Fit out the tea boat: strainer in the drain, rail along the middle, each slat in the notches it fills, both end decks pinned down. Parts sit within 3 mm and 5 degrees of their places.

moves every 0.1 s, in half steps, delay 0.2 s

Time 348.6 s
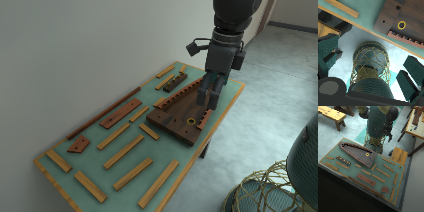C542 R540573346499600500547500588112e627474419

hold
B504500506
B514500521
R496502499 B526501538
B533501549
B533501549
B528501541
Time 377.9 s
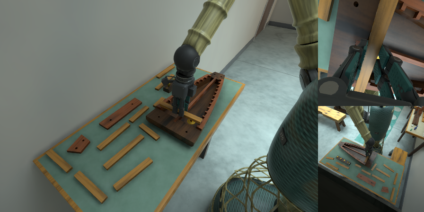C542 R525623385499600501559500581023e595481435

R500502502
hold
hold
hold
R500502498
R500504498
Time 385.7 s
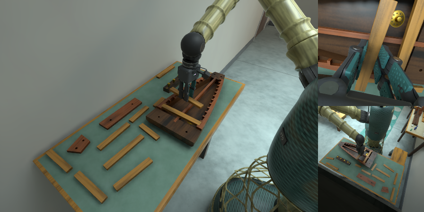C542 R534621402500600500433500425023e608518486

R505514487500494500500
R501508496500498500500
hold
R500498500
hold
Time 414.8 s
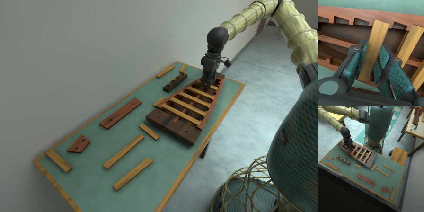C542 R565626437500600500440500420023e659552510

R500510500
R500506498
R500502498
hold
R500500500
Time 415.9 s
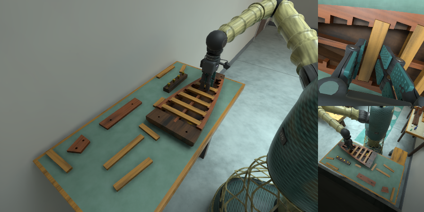C542 R565629437500600500440500420031e659552510

R500480500
R494470518500510500500
R482468549500528500500
R473478574500542500512
R469492589500550500500e524530505
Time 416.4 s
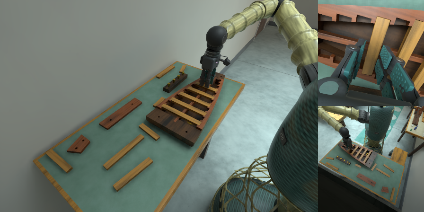C542 R563622444500600499429499430031e662553510

R466502596502554500500e520528506
R465506598502554500500e511522504
R465506598502554500500
R466508596502552500500
R467508591502552500500
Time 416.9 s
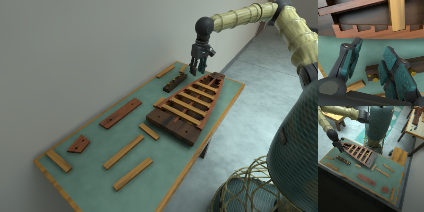C542 R554623468500600499405499468043e666560511

R470508587502550500500
R471510582502546502500
R474514576502542502500
R476518567502536502500
R478522558502532500500
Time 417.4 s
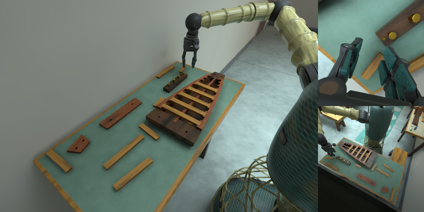C542 R546626492500600499401500513043e665559511

R483524545502526500500e484502502
R488524529502518502500
R494522518502510502500
R498514509500506500500
R498508502
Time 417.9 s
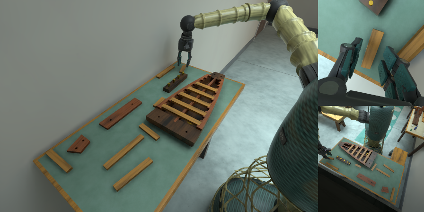C542 R542632503499600499406500533043e661559511

hold
hold
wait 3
R499498496
hold
hold
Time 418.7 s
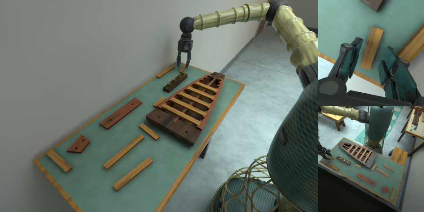C542 R542633503499600499406500535043e661559511

hold
R500512498
R500524498
R502528498
R502522500
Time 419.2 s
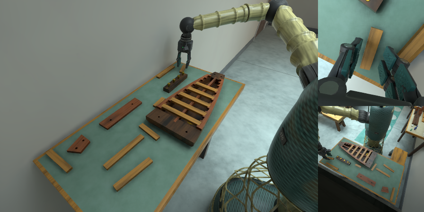C542 R542636503500600499406500535043e660559511

R500512500
R500504498
hold
R502498498500500500460
R500498500500500500460
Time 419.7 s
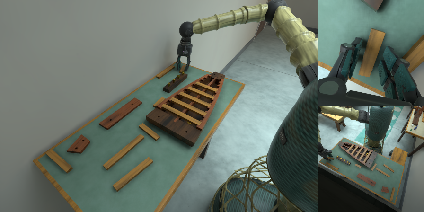C542 R542639503500600499406500535043e660560512

R500498500502500500460
R500500498502500500471
hold
hold
hold
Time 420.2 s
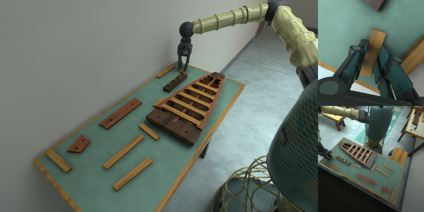C542 R542639503500600500406500535023e660559511

R502484498500498500500
R503466495500496500500
R512442479500486502500
R523430458500474500500
R539438436500458500500
R548458420500446498500
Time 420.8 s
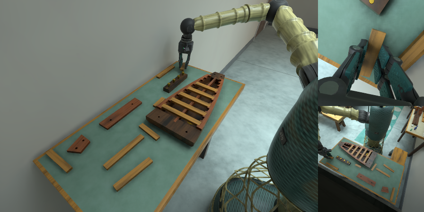C542 R544630500499600500404499527023e665560511

R552474412500440498500
R552482411500440498500
R553484408500440498500
R555484408500440498500
R554486410500440498500
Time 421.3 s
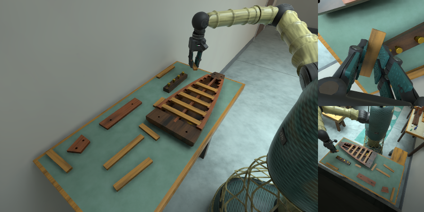C542 R559621475499600500405499470023e674567511

R553490414500442498500
R546498422498448498500
R540508432498454498500
R528518451498466498500
R519522467500478498500
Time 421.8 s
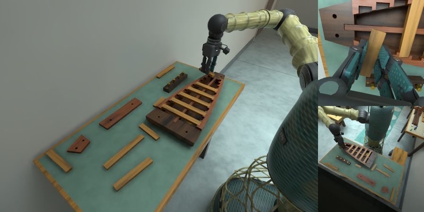C542 R572619454499600500431500427023e677572511

R511520483500490498500
R504516491500496500500
hold
R500502498
hold
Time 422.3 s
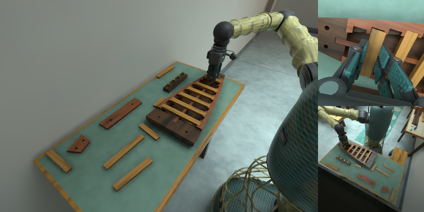C542 R575624449500600500440500420023e677573511

hold
R500502500498500500500
R502504500
R502508500498500500500
R500508498
R500508498
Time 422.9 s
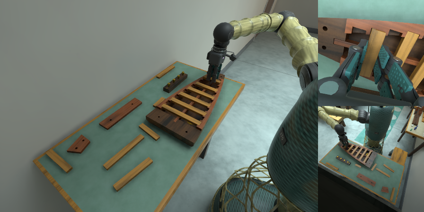C542 R575625449500600499440499420023e678575511

R500508498
R502510498
R502514498
R502514498
R502508498
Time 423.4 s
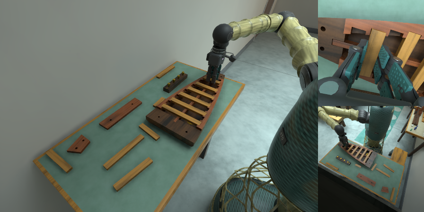C542 R575627449500600499440499420023e678575511

R502506498
hold
hold
R500500500500500500500
hold
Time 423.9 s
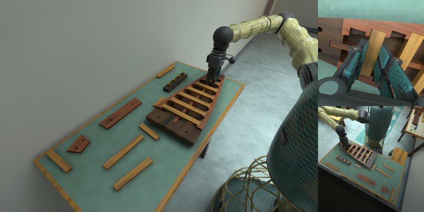C542 R575629449499600499440499420023e678575512

hold
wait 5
R500500498500500500510
R500500498500500500509
hold
hold
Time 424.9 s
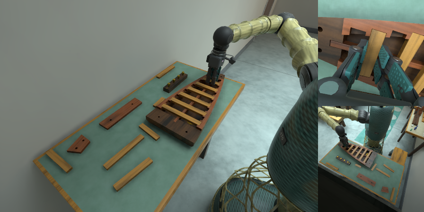C542 R575629449499600500440499420033e678576512

R500496500
R500486498500500498500
R492474494499506496500e486478503
R466464485500522498500
R439464475500538500500
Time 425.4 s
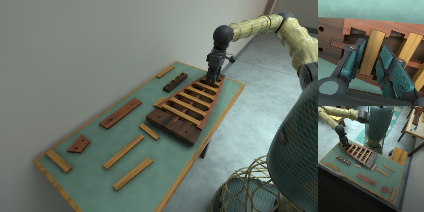C542 R574626449500600499438499421033e677573512

R420470465500548500500
R414480462500552500500
R412488462500554500500e394402475
R410490463498556502500
R410490463498558502500
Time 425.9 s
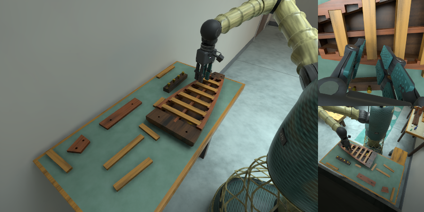C542 R551619439501600500408500460033e651542507

R410490463500558502500
R407492461500558502500
R410494463498556502500e408452455
R414498466498554502500e412464456
R417504467500552502500
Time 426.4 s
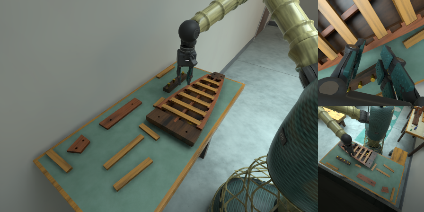C542 R529617430500600500400500508033e624524495

R426512470500546502500e422460446
R434520472500542502500
R448530479498534502500
R458538485498528502500
R469542491500520502500
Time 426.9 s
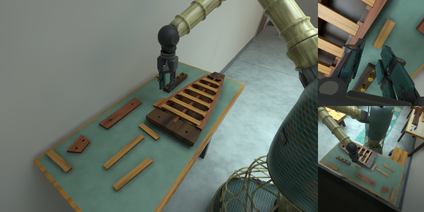C542 R509621422500600500412500548033e602515481

R480542492500512502500
R491536496500506500500
R496530499500504500500e486516501
R498522500
R500514500
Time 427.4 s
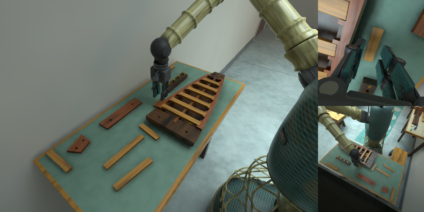C542 R504632420500600500418500557033e593518478

R500506498
hold
hold
hold
hold
R500500500
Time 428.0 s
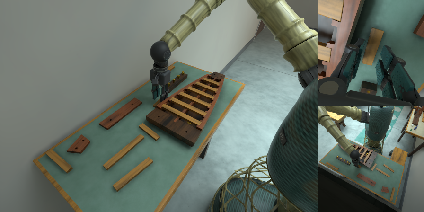C542 R504634420499600500418499558033e593519478

R502500502
hold
R500500500
hold
hold
R500508500
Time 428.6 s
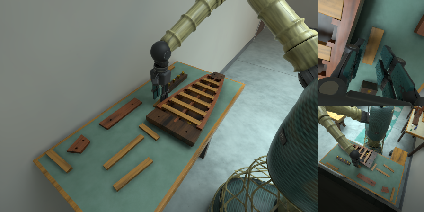C542 R504634420499600500418499558033e593519478

R500518498
R500522498
R500518500
R500510500
hold
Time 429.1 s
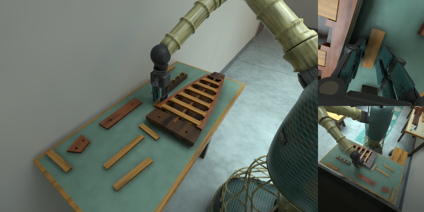C542 R504638420499600500418499558033e591520478

hold
R500500498500500500468
hold
hold
R502498500
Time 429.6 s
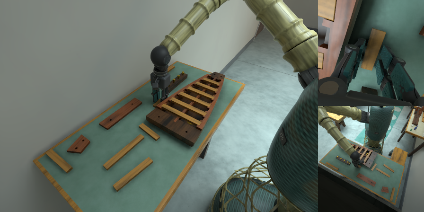C542 R504639420499600500418499558023e591520477

hold
hold
hold
R500484500
R502466502500502500500
R511438504500508500500e537478508
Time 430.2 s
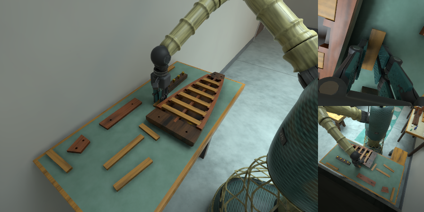C542 R504637420499600500418499558023e591519478

R527420510500516500500e556470514
R555426525500532500500e578464517
R577446534500546498500e594468524
R591472539500554498500e598478527
R598490544500558498500e600484527
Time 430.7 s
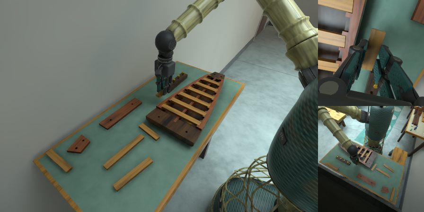C542 R515620425498600500434499575023e609512482

R600498545500560498500e602492524
R600500545502560498500e603496522
R600500543502560498500e607502521
R600498543502560498500e611508520
R596500542501558496500
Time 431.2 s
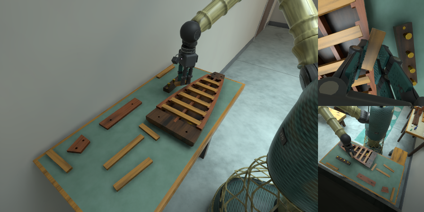C542 R540619436498600500479500598023e639510490

R589502540499554496500
R566502528502540498500
R543502517502524498500e549528516
R527500510502516498500e541580544
R525502513502516498500e542620560
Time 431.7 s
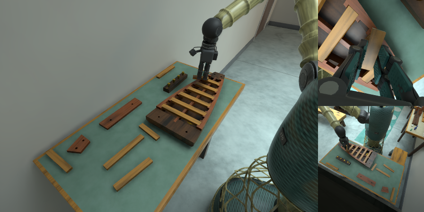C542 R562619446498600500525500597023e664516494

R526504515500516498500e539628555
R525502511500516500500e536620543
R527502510502518500500e533620536
R534504515502520498500e536636533
R539508518502522498500e534646525
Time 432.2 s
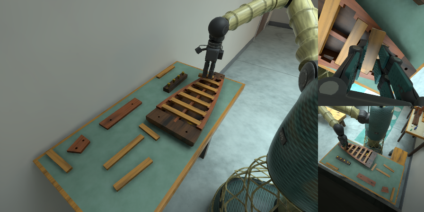C542 R570619449498600500540500592023e675550507

R539510518502524500500e534638513
R536514514502522498500
R531516511502518498500
R521516510502512498500e514566497
R512512506500508498500e512524497
